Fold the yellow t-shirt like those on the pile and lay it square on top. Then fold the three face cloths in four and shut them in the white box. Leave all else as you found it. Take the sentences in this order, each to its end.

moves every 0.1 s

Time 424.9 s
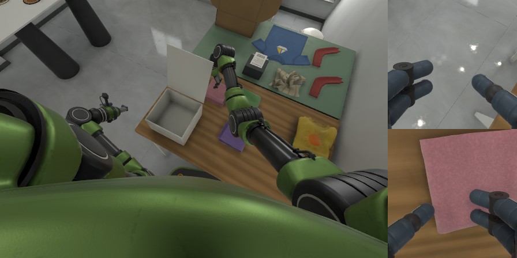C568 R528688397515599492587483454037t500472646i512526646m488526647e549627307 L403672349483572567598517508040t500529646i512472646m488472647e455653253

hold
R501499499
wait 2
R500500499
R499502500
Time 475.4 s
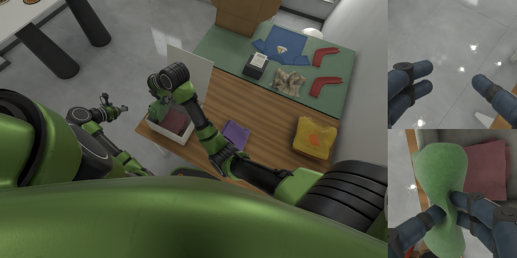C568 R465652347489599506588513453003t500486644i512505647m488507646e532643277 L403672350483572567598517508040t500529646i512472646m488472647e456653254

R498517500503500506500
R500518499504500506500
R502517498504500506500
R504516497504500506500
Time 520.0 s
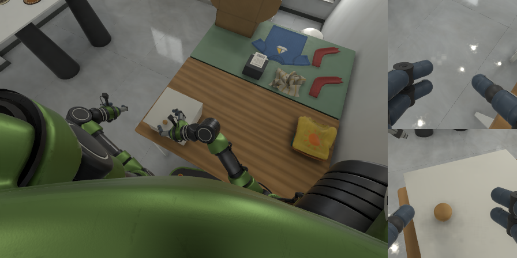C570 R473658318448554566573488567080t500451646i512548646m488548646e564654228 L402672343483572567598517508040t500529646i512472646m488472647e454654247

R535481527503510502500
R538490529502512501500
R538496529501512500500
R539500527500512500500
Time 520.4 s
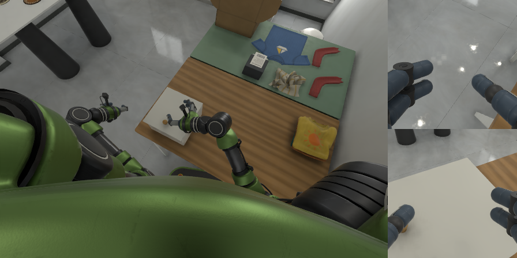C570 R485653328456552573581488557080t500451646i512548646m488548646e563654227 L402672343483572567598517508040t500529646i512472646m488472647e454654247

R540501526500512500500
R541501525500512500500
R542501523500513499500
R543501522499513499500
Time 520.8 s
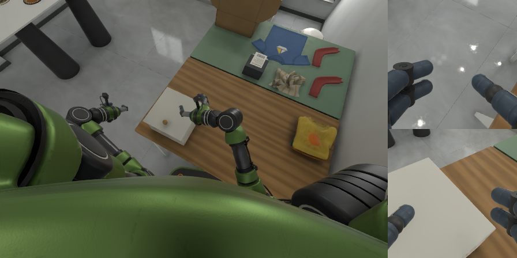C570 R500654338467552579588488545080t500451646i512548646m488548646e561654226 L402672343483572567598517508040t500529646i512472646m488472647e454654247

R544502520499513499500
R545503519499513499500
R546504518499513499500
R547505516499513500500
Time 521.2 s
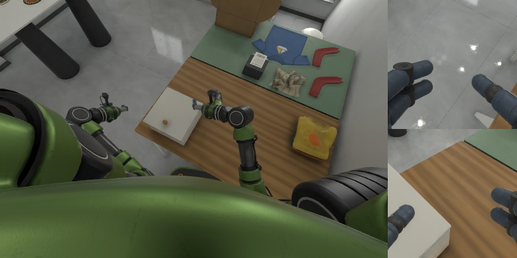C570 R516655345480554582594488531080t500451646i512548646m488548646e560654226 L402672343483572567598517508040t500529646i512472646m488472647e454654247

R548506515499513500500
R549507513498513499500
R550508511498513499500
R551509509498513499500
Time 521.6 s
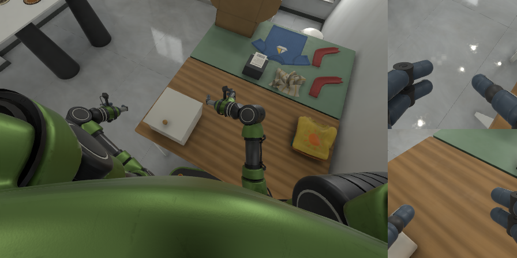C570 R533657350492556583598488517080t500451646i512548646m488548646e558654226 L402672343483572567598517508040t500529646i512472646m488472647e454654247

R551511507497514500500
R552513505497514500500
R553514503496514500500
R554516501496514499500
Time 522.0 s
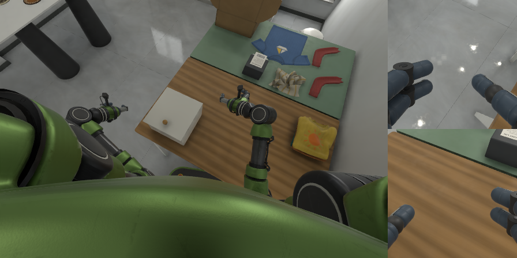C570 R552662353505559581599489501080t500451646i512548646m488548646e557654226 L402672343483572567598517508040t500529646i512472646m488472647e454654247

R553517499496514499500
R547516497496513500500
R539514496496511500500
R527510497497508500500
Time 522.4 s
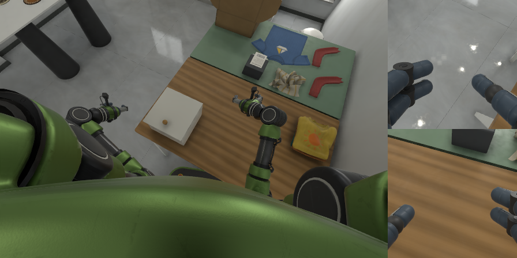C570 R569668352517563576598489487080t500451646i512548646m488548646e555654227 L402672343483572567598517508040t500529646i512472646m488472647e454654247

R517507497498505500500
R509503498
hold
hold
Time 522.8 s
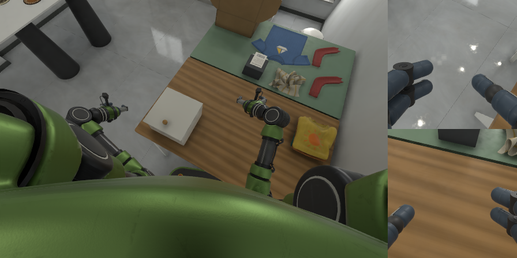C570 R574670352521564574598489483080t500451646i512548646m488548646e555654228 L402672343482572567598517508040t500529646i512472646m488472647e454654247

hold
hold
hold
hold
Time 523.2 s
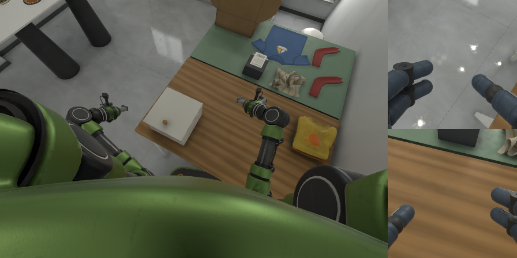C570 R574670352521564574598489483080t500451646i512548646m488548646e555654228 L402672343482572567598517508040t500529646i512472646m488472647e454654247

hold
hold
hold
hold
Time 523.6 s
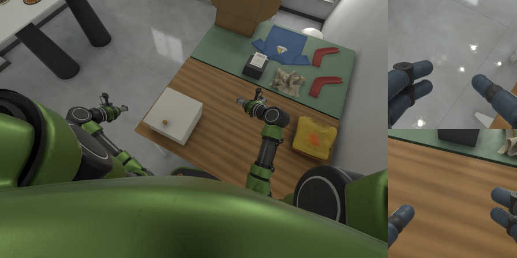C570 R574670352521564574598488483080t500451646i512548646m488548646e555654228 L402672343482572567598517508040t500529646i512472646m488472647e454654247

done
